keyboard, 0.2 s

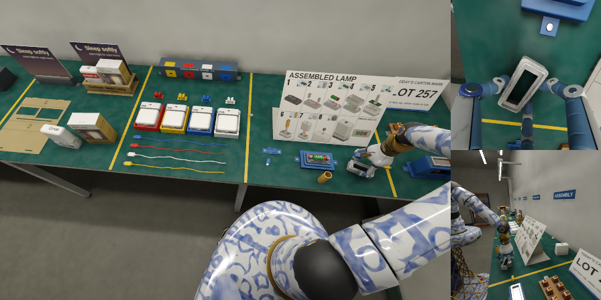R 573 765 333, -1 100 0, 44 0 90, 47, tips 0 -38 146, 23 17 145, -22 17 145. Base. Camera 788, 0 88 47, 100 0 0

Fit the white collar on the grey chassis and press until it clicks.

> a5 r20 w2 x15 index -3 1 -1 middle 2 1 0
